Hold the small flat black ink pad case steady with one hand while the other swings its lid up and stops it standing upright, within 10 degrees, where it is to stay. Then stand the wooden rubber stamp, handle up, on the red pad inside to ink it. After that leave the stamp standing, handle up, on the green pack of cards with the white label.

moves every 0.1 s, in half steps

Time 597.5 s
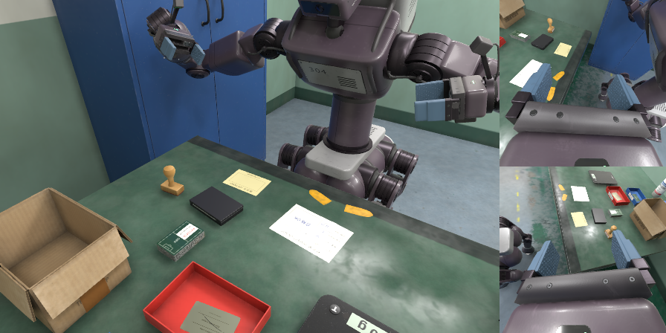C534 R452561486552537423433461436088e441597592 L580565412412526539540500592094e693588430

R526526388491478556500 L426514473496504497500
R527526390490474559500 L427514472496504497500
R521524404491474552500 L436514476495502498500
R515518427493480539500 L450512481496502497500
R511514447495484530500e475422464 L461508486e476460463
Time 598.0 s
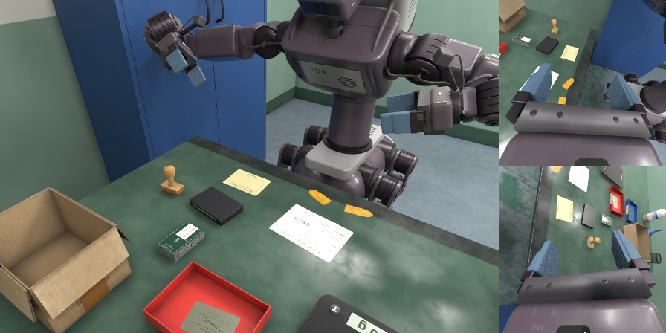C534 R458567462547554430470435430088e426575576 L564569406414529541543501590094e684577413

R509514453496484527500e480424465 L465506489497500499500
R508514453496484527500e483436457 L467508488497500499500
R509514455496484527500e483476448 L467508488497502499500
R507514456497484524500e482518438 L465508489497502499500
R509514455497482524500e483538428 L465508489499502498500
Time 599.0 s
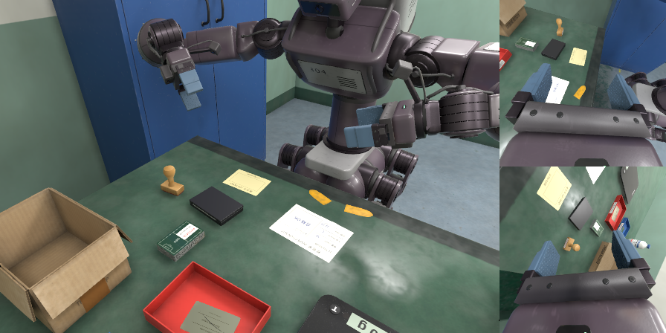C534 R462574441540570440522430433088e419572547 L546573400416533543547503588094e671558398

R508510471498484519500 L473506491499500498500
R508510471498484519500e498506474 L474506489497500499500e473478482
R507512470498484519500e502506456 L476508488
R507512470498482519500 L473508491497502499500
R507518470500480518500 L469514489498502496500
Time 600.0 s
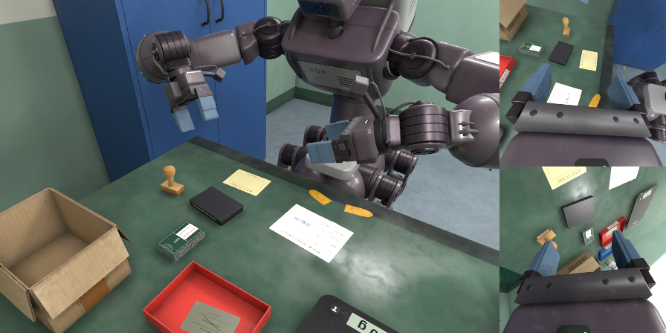C534 R466583422531584455572448454088e421577520 L528579394419537545550505586094e653567386

R512536440502444544500 L424526478493506495500
R512536449503442541500 L423528481493506495500
R508540453506440538500 L423534481493506495500
R506544459509440536500 L424538483493506495500
R506542463508438534500e524488441 L427538485493508495500
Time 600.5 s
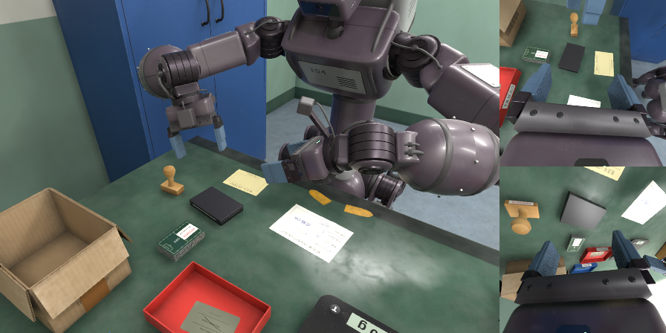C534 R469593411521593471597477495088e427577500 L510586390423543547555508583094e631579378

R507540470509438531500 L429542489493508495500
R503542476513436529500 L431548493492508493500
R502544481515436526500 L435554495492510493500
R500544487516436523500 L439558500490510494500
R500540491516440519500 L448558504490510494500
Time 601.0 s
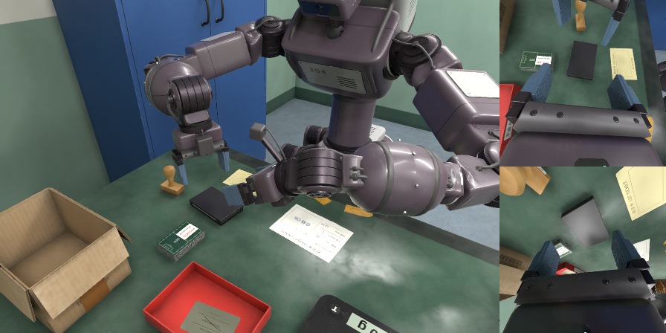C534 R470605405506599492585499553088e433575488 L491600389431552551564510576094e610587377

R500534496514448515500 L462552508493508495500
R499526498510462511500 L475540508495506496500
R500518500508476507500 L486528507496504497500
R500510500505486504500 L493516504496502497500
hold
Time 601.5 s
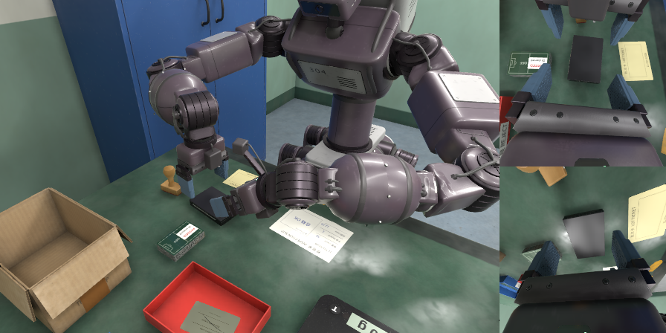C534 R470610404500600500568500573088e436575483 L486608390435555552567511573094e602590378

hold
hold
L500500500
R498510496 L496506506500502500494
R495528489500498500500 L489516517
R495544485e508512494 L480528526
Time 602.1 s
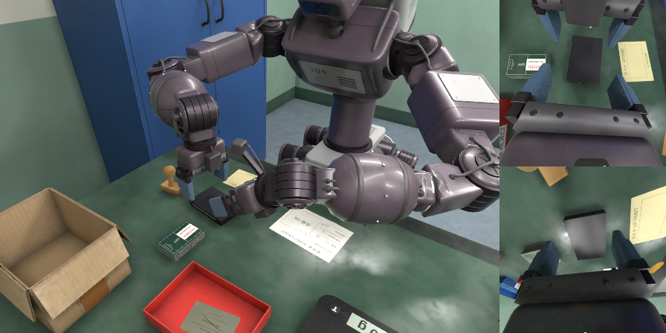C534 R470611404500600500568500573088e437576483 L485609391435556552568511573094e601591378

R495544487500498500500 L475536531
R498534492 L477534530
R499524498 L484530522e487510505
R500516500 L490524512
R500508500 L496520505
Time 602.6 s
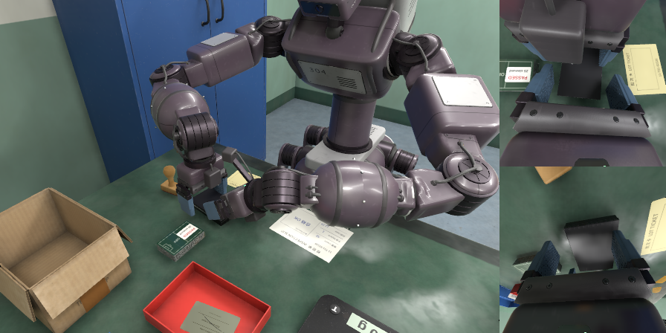C534 R469620401500600500567500574088e438579482 L480618398435556552568511573088e596595380

L498514501
R500506500500500500500 L499512498
L499510498
hold
hold
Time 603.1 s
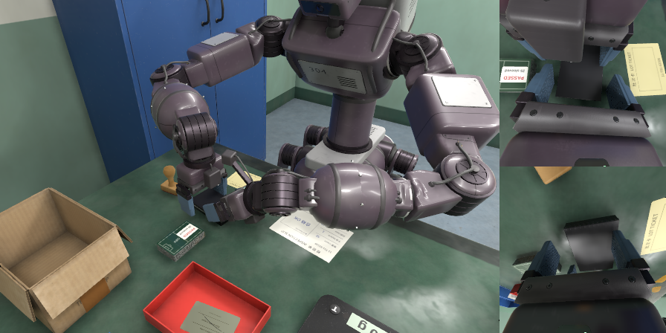C534 R469621401501600500567500574088e438579482 L479619398435555553568510573088e596596381

R502500504502500499500 L499504498498500501500
R506496508504500498500 L499498498
R511498512505500497500
R514498515505500497500 L500496500
R510506511
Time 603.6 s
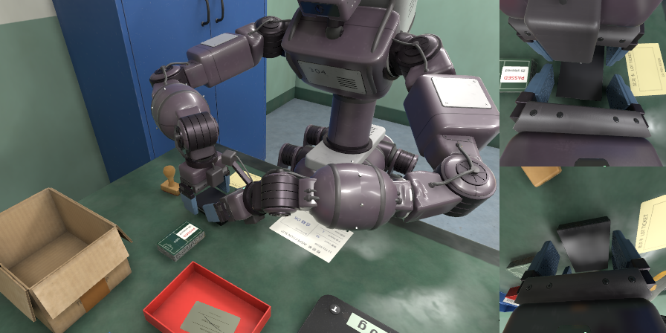C534 R471620404503600504567495574088e438580483 L479619398435556552568511573088e596595380

R505514504
R501514502
hold
hold
R500500500499500498495
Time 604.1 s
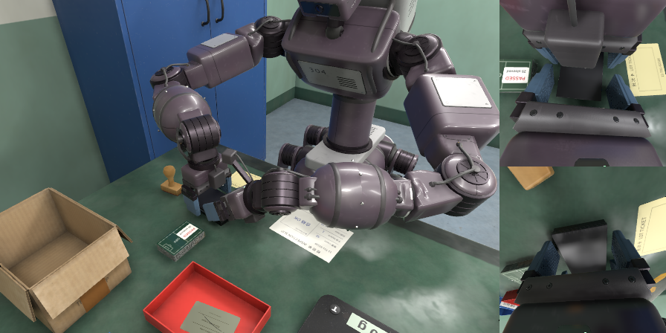C534 R471622404503600504567495574088e438581483 L479619398435556552568511572088e596595380

hold
hold
R500500500500500500495
hold
R500500500500500500495
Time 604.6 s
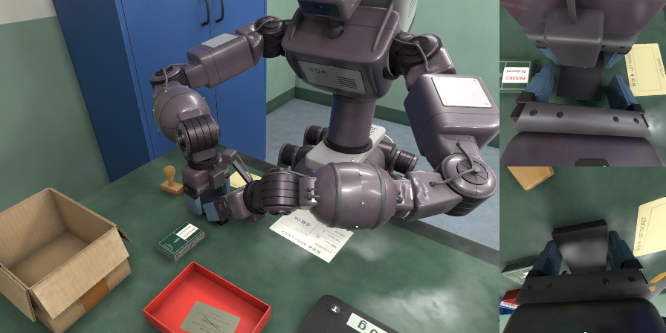C534 R471622404504600503567495574078e438581483 L479619398435556552568511572088e596595380

hold
R500500500500500500495
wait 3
R500500500500500500495
hold
hold
L501500497
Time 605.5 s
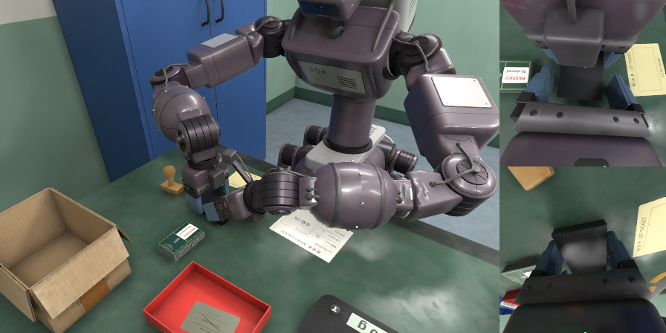C534 R471622404504600504567495574071e438581483 L479619398435556552568511572088e596595380

L500500496500500500493
L500500496
L499500498500500500493
hold
L500500500500500500493
hold
L500502500500500500493
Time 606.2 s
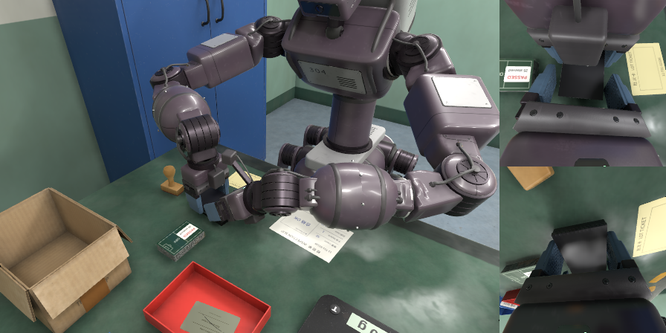C534 R471622404504600504567495574071e438581483 L479619397435556552568511572081e596595380

hold
hold
L500500500500498500493
hold
L500500500500500500493
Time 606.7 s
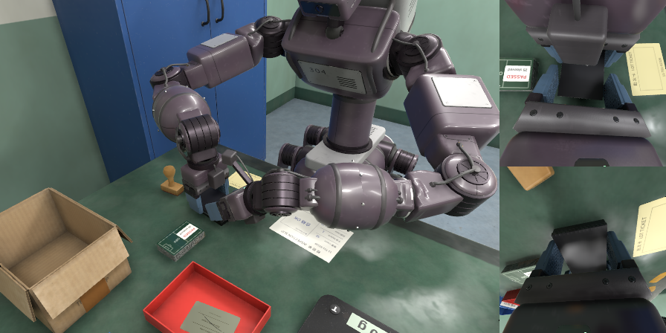C534 R471622404504600504567495574071e438581483 L479619397435556552567511573074e596595380

hold
hold
hold
hold
L500498500498500501493
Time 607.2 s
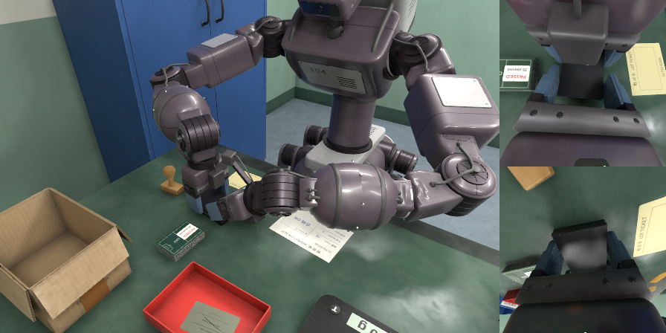C534 R471622404503600503567495574071e438581483 L479619397435556552568511573072e596595380

hold
hold
hold
R501500502507498496500
R501498502512498492500
R502494499514498488500
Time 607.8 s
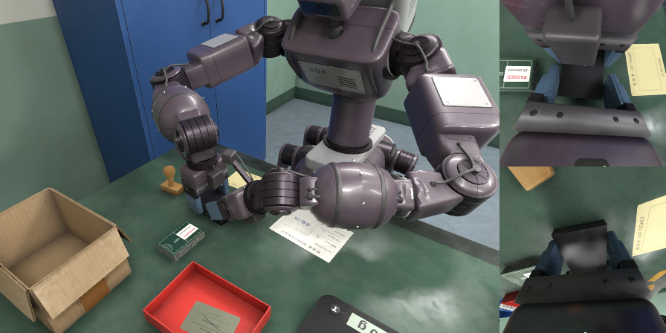C534 R471622404506600506567491574072e438581483 L479618397435556552567511573072e596595380

R503494501515500486500
R503496501509500491500
R501500502500498500500 L499506498500500500500
R500502500494498505500
R500502500496498505510
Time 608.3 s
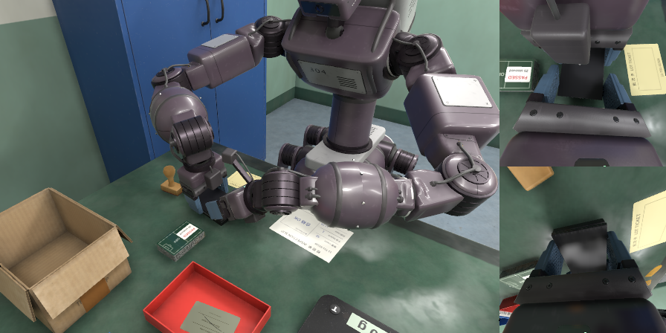C534 R471622404509599510567486573072e439581482 L479618397435556552568512573072e596595380

R500502500497498504508
hold
hold
hold
hold
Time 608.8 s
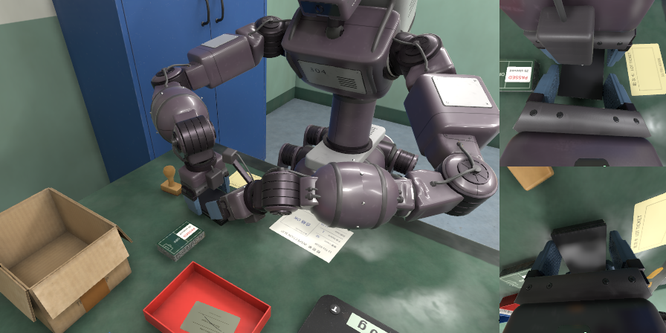C534 R471622404508599509566488574080e439581482 L479618397435555552568512573072e596595380

R500500500496500502500
R499498498488500511500
R498494496477500521500
R498490496471500526500e483484520
R497488499469500527500
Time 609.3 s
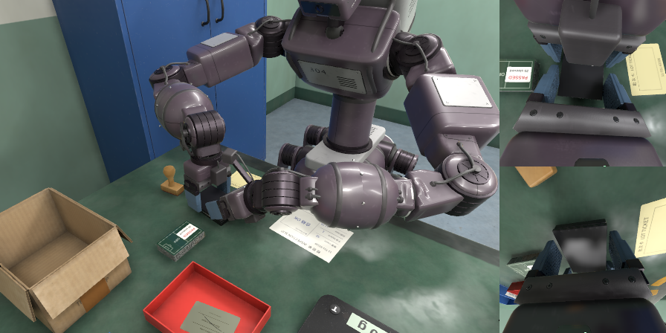C534 R471621404496600495567507574080e437579485 L479618397435555552568512573072e596595380

R497488499469500527500
R498488496471500526500
R497488495472500525500
R495488494474500524500
R494490496483500515500
